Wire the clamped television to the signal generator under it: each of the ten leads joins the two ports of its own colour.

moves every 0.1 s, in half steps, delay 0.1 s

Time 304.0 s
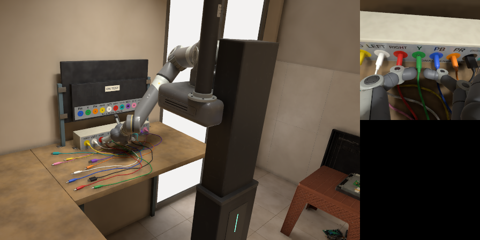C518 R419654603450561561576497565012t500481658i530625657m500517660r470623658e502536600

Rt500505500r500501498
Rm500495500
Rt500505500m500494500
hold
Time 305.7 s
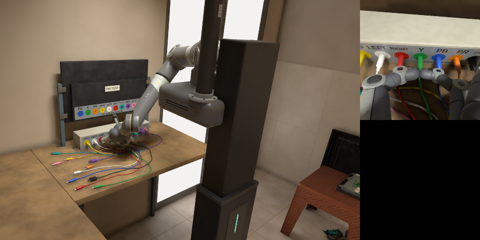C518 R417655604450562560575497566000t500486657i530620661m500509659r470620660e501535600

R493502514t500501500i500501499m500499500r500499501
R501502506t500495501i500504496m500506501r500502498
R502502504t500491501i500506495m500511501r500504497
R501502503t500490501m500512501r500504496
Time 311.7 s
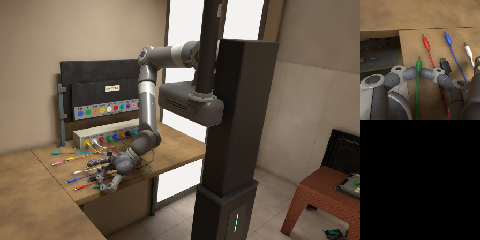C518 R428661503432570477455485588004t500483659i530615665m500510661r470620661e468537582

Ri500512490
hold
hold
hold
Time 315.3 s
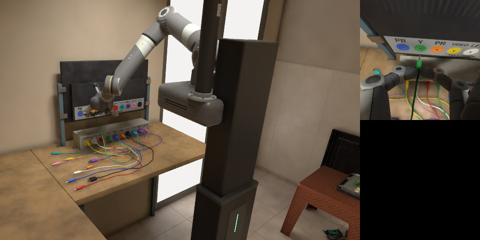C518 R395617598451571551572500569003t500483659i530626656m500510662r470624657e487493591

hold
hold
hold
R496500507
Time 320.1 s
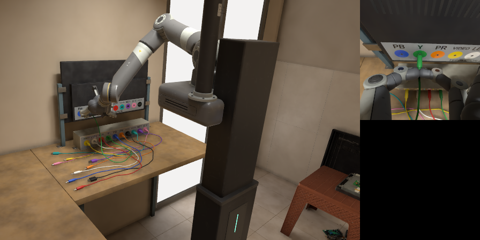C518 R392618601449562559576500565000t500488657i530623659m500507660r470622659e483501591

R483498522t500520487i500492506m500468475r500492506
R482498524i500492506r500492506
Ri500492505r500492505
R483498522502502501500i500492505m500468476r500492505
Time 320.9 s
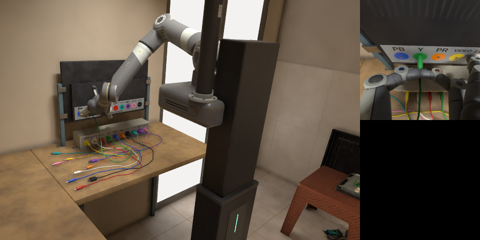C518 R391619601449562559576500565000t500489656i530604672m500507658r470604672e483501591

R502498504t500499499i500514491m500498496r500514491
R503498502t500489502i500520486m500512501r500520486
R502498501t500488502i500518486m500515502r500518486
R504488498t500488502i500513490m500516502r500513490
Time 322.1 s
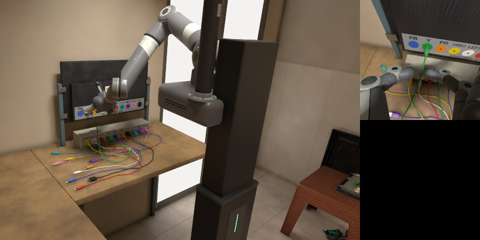C518 R399611587441563551563497577021t500476657i530625657m500521660r470625657e489491591

R527514418502464494500
R529518416501464496500
R527520415502466497500
R525524414502466497500
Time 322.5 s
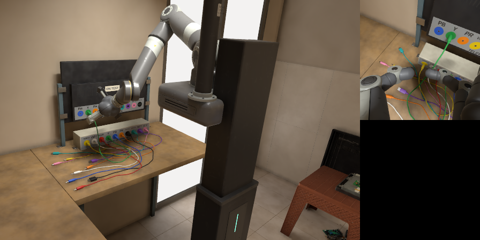C518 R405613568432565534539493592021t500476658i530625657m500521660r470625657e491491592

R524528415502464497500
R524530415502464497500
R526532417502464497500
R524536423502464497500
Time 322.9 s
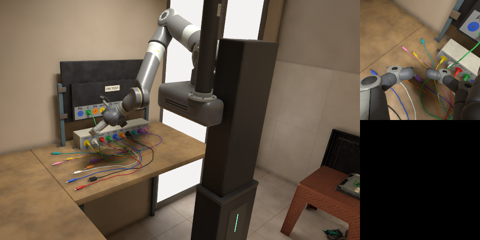C518 R411619549427566516513490599021t500476658i530625657m500521660r470625657e488496592

R523540424502464497500
R523540429504464498500
R522542430504464498500
R521542435504464498500
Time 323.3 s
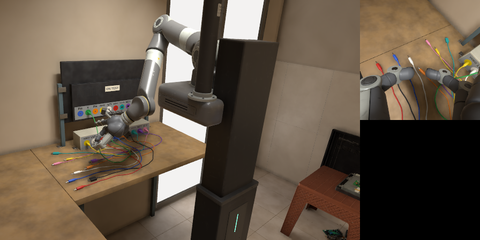C518 R416628531426567498485487598021t500476658i530625657m500521660r470625657e482503591

R519544441504464498500
R518544447502464497500
R515542452501466498500
R510540459503466499500
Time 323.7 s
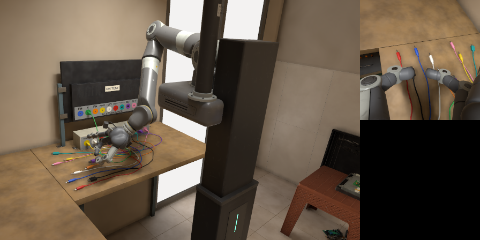C518 R420638517430569480459484590021t500476658i530625657m500521660r470625657e475510588

R507538464504466501500
R501538469503470499500e468514476
R496534473501478498500e471514479
R497518486501488498500
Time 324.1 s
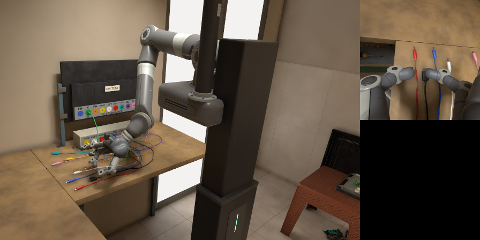C518 R422647508437569465438482576021t500476658i530625657m500521660r470625657e469515584

R499504497
hold
hold
hold
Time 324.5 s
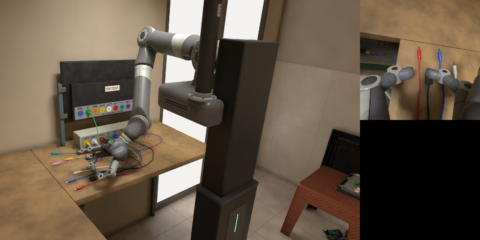C518 R422649506439570462434482573021t500476658i530625657m500521660r470625657e467516582

hold
R478514486
R458528473
R455536470
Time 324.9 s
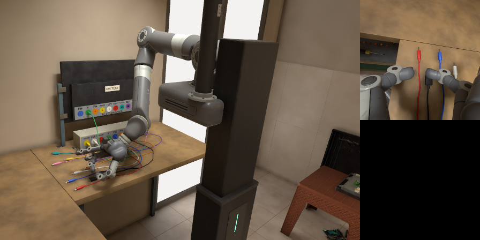C518 R420651505439570462434482573021t500476658i530625657m500521660r470625657e465517581

R463534476
R475528484
R483522489
R491512496
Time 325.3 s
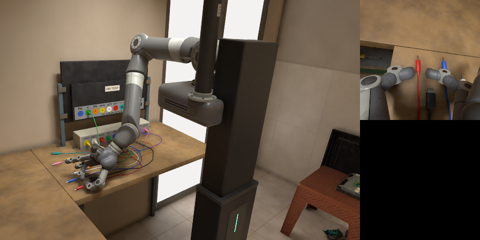C518 R411658500439570462434482573021t500476658i530625657m500521660r470625657e460525576

R498504499
hold
hold
R501506503502498501500t500504500m500496500
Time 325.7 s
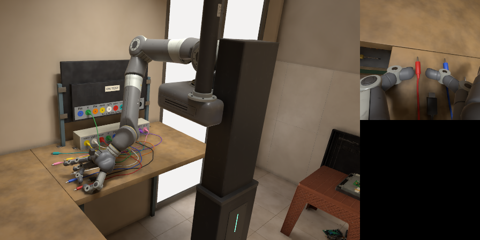C518 R410660499439570462434482573021t500476658i530625657m500521660r470625657e459526575

R501512503m500495500
R501510503t500504500m500495500
Rt500504500m500495500
Rm500495500
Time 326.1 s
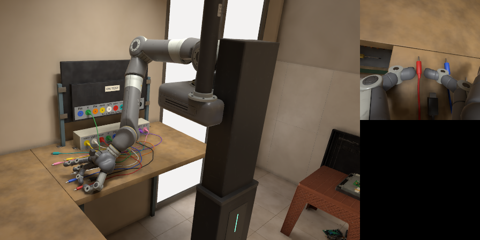C518 R410660499440570461433482572015t500479657i530625657m500517660r470625657e459527575

Rt500504500m500495500
Rt500504500m500495500
Rt500504500m500495500
Rt500504500m500495500
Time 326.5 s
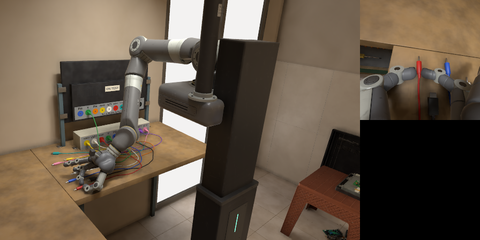C518 R410661499440570461433482572007t500481657i530625657m500511660r470625656e459527575

Rt500501501m500501500
Rt500507496i500498502m500488492r500497502
Rt500515491i500494505m500476482r500494505
Rt500521486i500492506m500468473r500493506
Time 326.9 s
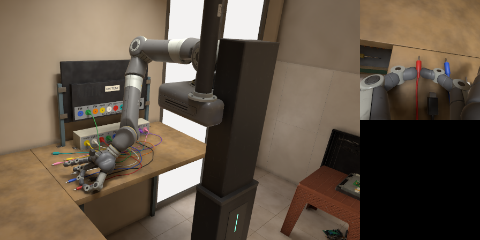C518 R410661499440570461433482572004t500482658i530625657m500510660r470625657e459527575

Ri500492506m500468474r500492506
Rt500522486i500492506m500467474r500492506
Rt500522485i500492505r500492506
Ri500492505r500492506
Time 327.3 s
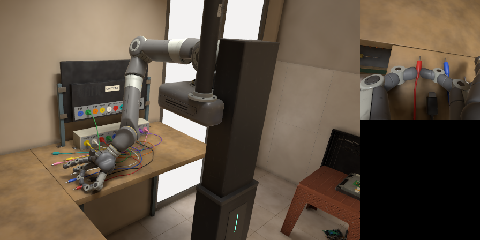C518 R410660499439570462433481572004t500483658i530616664m500510660r470621659e459527575

Ri500492505
Ri500503498m500467473r500503497
Ri500515489r500510491
Ri500516488r500511490
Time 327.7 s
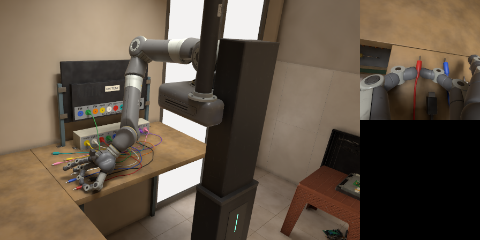C518 R410660499439570462433480572004t500483658i530607669m500509660r470621660e459527575

Ri500513490
Ri500507494r500500499
Rr500496504
R499508502500500500500
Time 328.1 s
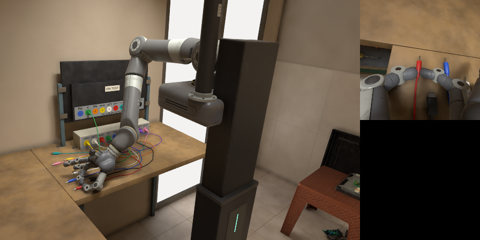C518 R410660499439570462433481572004t500483658i530624657m500510661r470631651e459527575

Rr500498502
hold
hold
R501490506
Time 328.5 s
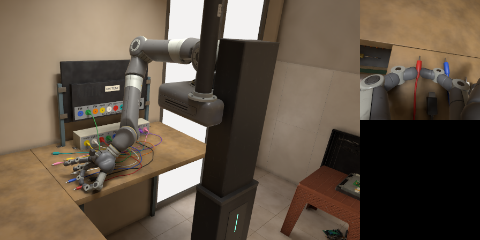C518 R410660499440570461433482572004t500483658i530626655m500510660r470626655e459527575

R503470509500502500500
R506448516500510500500
R510438525498518499500e515442514
R511434538497526498500e525440521
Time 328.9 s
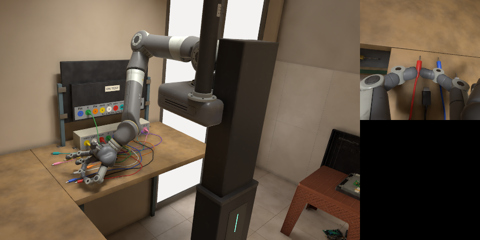C518 R411652502438570465437482575003t500483658i530626655m500509660r470626655e461521577

R511432553497532498500e536444526
R513434564496534499500e546446532
R513438571496532499500
R512444577496532499500
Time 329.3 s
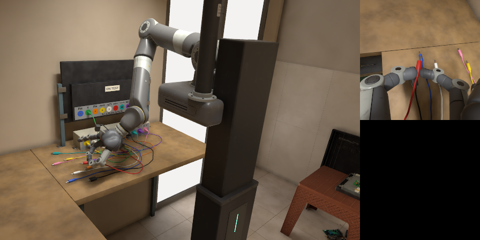C518 R414637515432570478457486589003t500482659i530626655m500509660r470626655e468508582

R511450581497532501500
R510456583497530501500
R510462588496530499500
R509466589497530498500
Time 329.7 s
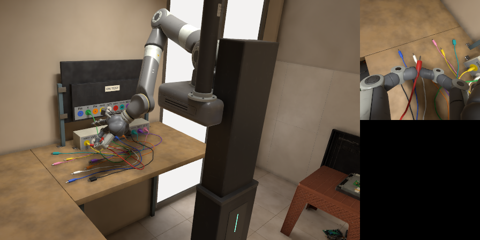C518 R416626534429570493479489597003t500482659i530626655m500509660r470626655e481496589

R509470589498528499500
R510474590497528501500
R509476592497528501500
R510480595497528501500
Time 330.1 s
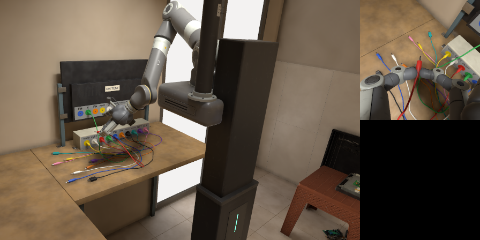C518 R419620555430571507501491600003t500482659i530626655m500509660r470626655e493487591

R510482595497528501500
R510484595499528502500
R513484594499528502500e528478497
R513486594497528501500
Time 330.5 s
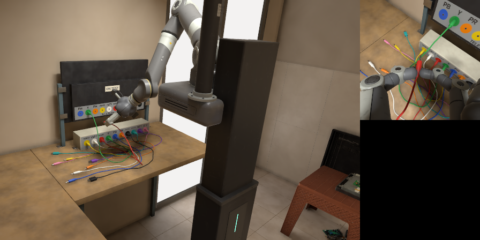C518 R421616576432570521523494597003t500482659i530626655m500509660r470626655e503481592

R513488594497528501500
R514488593499528502500
R515490594497530501500
R514492595497532501500
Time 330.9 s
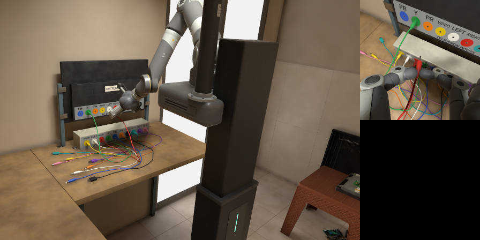C518 R424613598437571533543496590003t500482659i530626655m500509660r470626655e509477592

R514496593499532502500
R509502585499532502500
R504508574498532503500
R498516558499524502500
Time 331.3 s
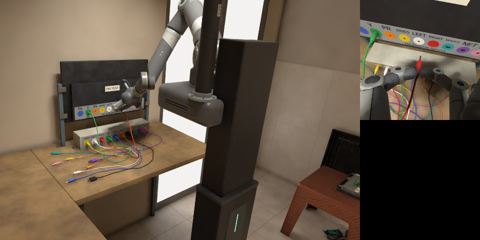C518 R427613618446571546564499577003t500482659i530626655m500509660r470626655e510476592

R492520542500514500500
R493514522
R498504506
hold
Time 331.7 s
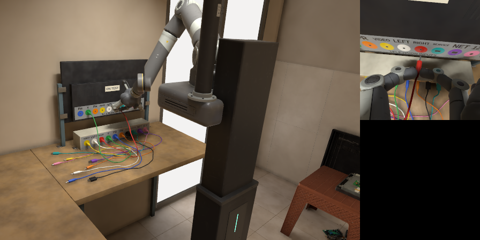C518 R426616626450571550571500570003t500482659i530626655m500509660r470626655e507480593

hold
hold
hold
R494502506
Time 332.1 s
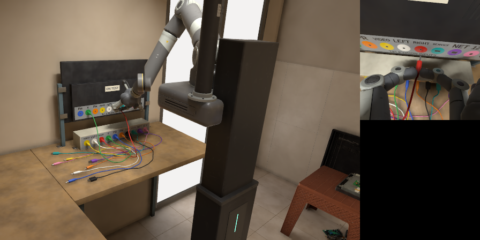C518 R426616626450570550571500570003t500482659i530626655m500509660r470626655e507480593

R487504513
R487504513
R490502512
R492498509
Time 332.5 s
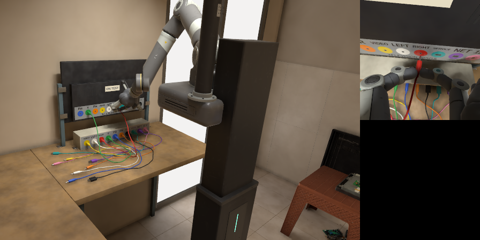C518 R423617628450571550571500570003t500482659i530626655m500509660r470626655e506481593

R494498506
R494498506
R495500504
R498500503
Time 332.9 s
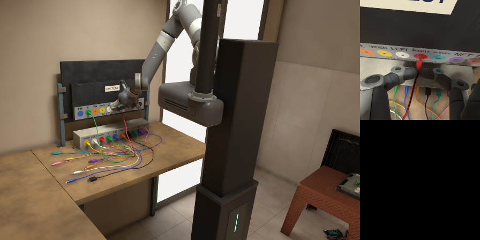C518 R422617630450571550571500570003t500482659i530626655m500509660r470626655e505482593

hold
hold
hold
hold
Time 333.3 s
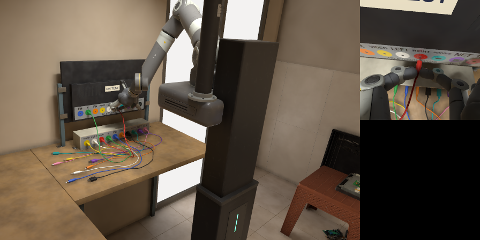C518 R422617630450571550571500571003t500482659i530626655m500508660r470626655e504482593

hold
R496500509
R494498513
R491498513500500500500
R490498515
R492498512
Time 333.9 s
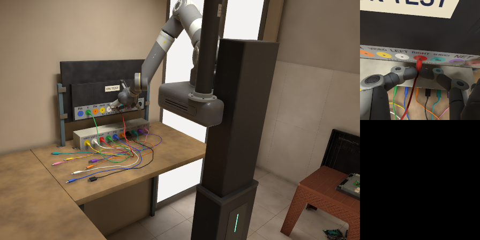C518 R421617631450571550571500571003t500482659i530626655m500508660r470626655e504482593

hold
hold
hold
hold
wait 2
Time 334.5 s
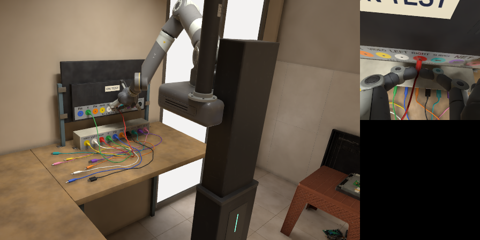C518 R421617631450571550571500571003t500482659i530626655m500508660r470626655e504482593

R498500506t500512493m500482489
R501500503t500499500m500499500
Rt500498500m500501500
R500500500t500497500m500503500
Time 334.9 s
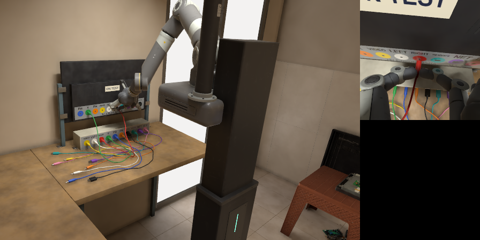C518 R422617631450571550571500571004t500481659i530626655m500508660r470626655e504482593

R504502493504504505500t500496500m500504500
R509504487509508508500t500496500m500508500
R510508485512510510500t500500499i500499501r500499501
R508510488512510510500t500502499
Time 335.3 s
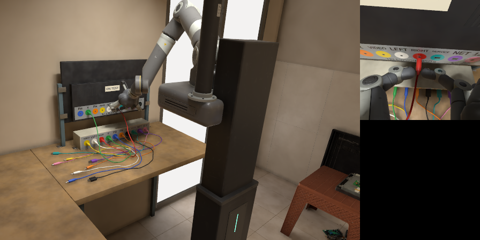C518 R423617630449566555574500568013t500478659i530626655m500514660r470626655e505484594

R504506493507506507500t500503499
R501502498r500499501
hold
hold
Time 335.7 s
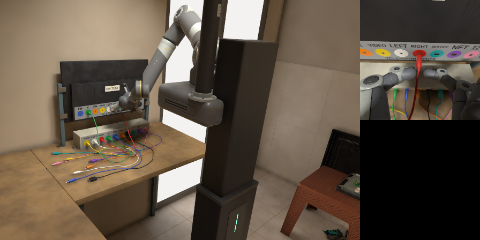C518 R424618628449562560576500565013t500480658i530625656m500517660r470625657e506489597

Rt500504500m500496500
Rt500505500m500495500
hold
Rt500504500m500495500
Rt500504500m500495500
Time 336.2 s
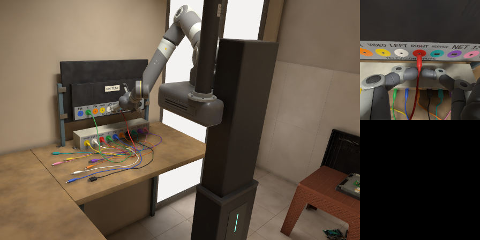C518 R424618628449562560576500565005t500484658i530625656m500513660r470625657e506490597

Rt500504500m500495500
Rt500504500m500495500
R496500507t500505500m500494500
R490500512t500500499m500494499
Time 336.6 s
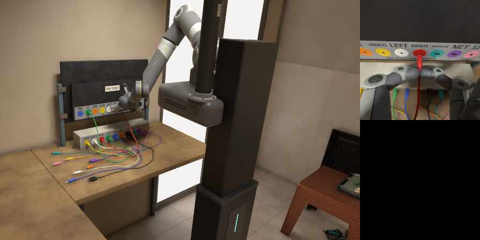C518 R424618628449562560576500565000t500487659i530625656m500509661r470625657e506489597

R484498518t500508495i500496503m500486492r500497503
R479498525t500516489i500494505m500475481r500494505
R477500528t500522485i500493506m500467473r500493506
R481500526i500492506m500468474r500492506
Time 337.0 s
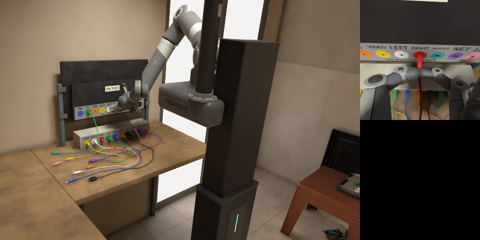C518 R422618630449562560576500565000t500488657i530622659m500507659r470622659e505490597

Ri500492506m500469476r500492506
R484498525t500520488i500492506r500492506
Ri500492505r500492505
Ri500492505r500492505
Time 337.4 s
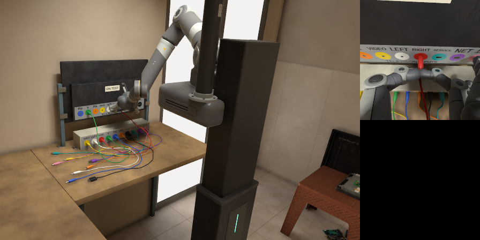C518 R421619630449562559576500565000t500489655i530613666m500507658r470613666e505490597

Ri500492505r500492505
Ri500492505r500492505
Ri500492504r500492505
Ri500491504r500493504
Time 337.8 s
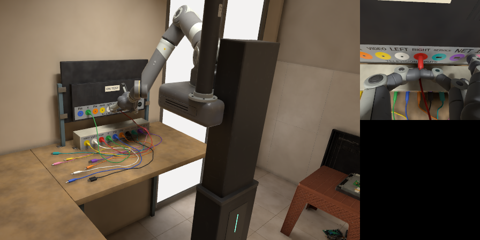C518 R421619630448562559576500565000t500489655i530604672m500507658r470604672e505490597

Ri500493503m500469477r500495502
R491498518t500515491i500501500m500475482r500502499
R500498507t500501498i500508496m500494494r500515491
R502498504t500487502i500520489m500513501r500520488
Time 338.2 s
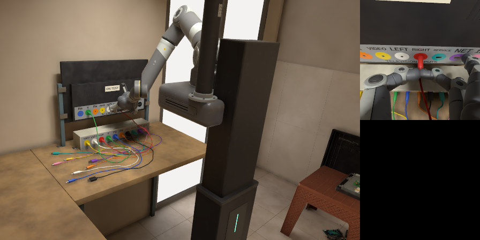C518 R421619630448562559576500565000t500489655i530596675m500507658r470597675e505490597

R501498503t500483504i500520487m500518502r500518488
R503492499t500482504i500516489m500520502r500515488
R507484493t500489502i500512490m500511502r500510492
R511476483t500496500m500503501
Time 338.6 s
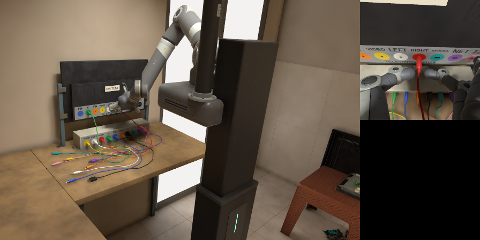C518 R422618630449561560576500565023t500476658i530617663m500522660r470618662e506489597

R515472477t500501499i500505496m500499500
R515474467499490497500
R513480458501478496500
R512484453501470496500
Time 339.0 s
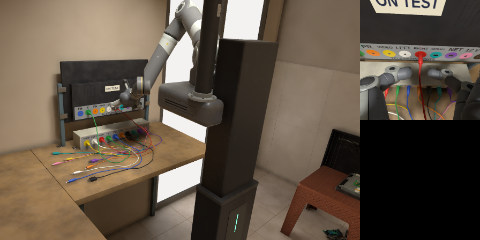C518 R425612625448562558574499567030t500472658i530625656m500525660r470625657e508483595

R511490447498466496500
R508494441498466496500
R505496437501466496500
R504500431501464496500
